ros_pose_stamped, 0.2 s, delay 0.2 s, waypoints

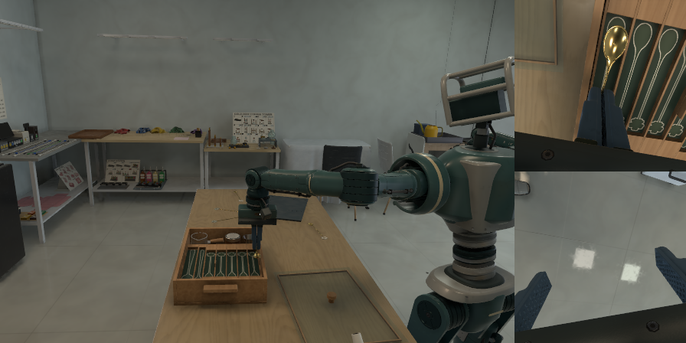R 373 -375 1156, 21 11 -97, 97 13 22, 110. L 200 655 1084, 1 0 -100, 34 94 1, 1. Base. Camera -738 1048 1577, 89 -37 -25, -38 -93 2
right_pose: {position: {x: 0.3726, y: -0.3746, z: 1.1560}, orientation: {x: 0.649, y: 0.751, z: 0.111, w: 0.043}}
right_gripper: {position: 0.1100}
left_pose: {position: {x: 0.2000, y: 0.6551, z: 1.0839}, orientation: {x: 0.174, y: 0.985, z: 0.002, w: 0.006}}
left_gripper: {position: 0.0012}
base: {forward: 0.0000, left: 0.0000, turn_left: 0.000}

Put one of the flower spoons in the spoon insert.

right_pose: {position: {x: 0.3725, y: -0.3745, z: 1.1564}, orientation: {x: 0.649, y: 0.751, z: 0.111, w: 0.043}}
left_pose: {position: {x: 0.1970, y: 0.6602, z: 1.0838}, orientation: {x: 0.156, y: 0.988, z: 0.002, w: 0.006}}
left_gripper: {position: 0.0002}
base: {forward: -0.0001, left: 0.0000, turn_left: 0.000}
